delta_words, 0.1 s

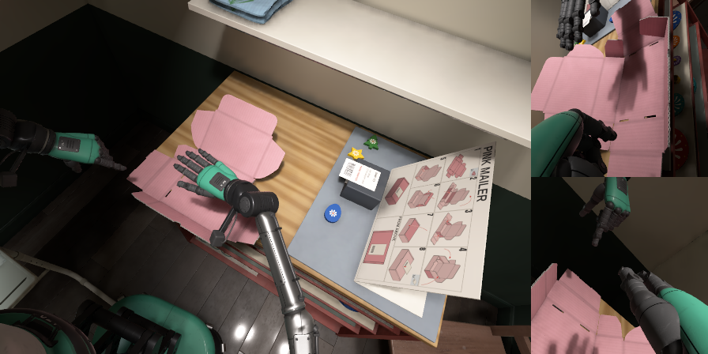R -111 634 325, -18 93 33, -78 -34 52, 29, tips 55 104 74, 27 143 97, 4 153 102, -18 145 98, -40 124 85. L -407 641 381, -2 98 17, -99 -1 -10, 70, tips 15 12 123, 15 -102 125, 6 -44 74, -10 -40 66, -21 -39 60. Base. Camera 1640, 5 87 50, 100 -6 0

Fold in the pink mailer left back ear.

R right 1 down 1 away 1 tipaway 0 close 1i500501500m500500500r500500499l499500500 L right 1 down 1 away 1 tipaway 0 open 1t500500500i500497499m500500500r500500500l500500500 B495499522
